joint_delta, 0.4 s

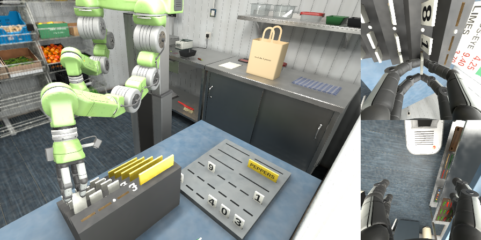R joints -33 -58 96 80 105 165 47, 314 -48 162, 0 0 -100, 0 100 0, 126, tips 18 -74 147, 18 74 147, -18 74 147, -18 -74 147. L joints 13 19 48 53 25 -120 -83, 646 403 202, 29 35 -89, 19 89 42, 0, tips 18 10 145, 18 -7 145, -18 -5 146, -18 5 146. Torso joints 763. Base. Camera 814 840 678, -72 -46 -52, -56 83 4

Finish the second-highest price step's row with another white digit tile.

R500501500499500500500500 L552672446303647429547499t500485492i500521489m500526484r500474485 B500500500
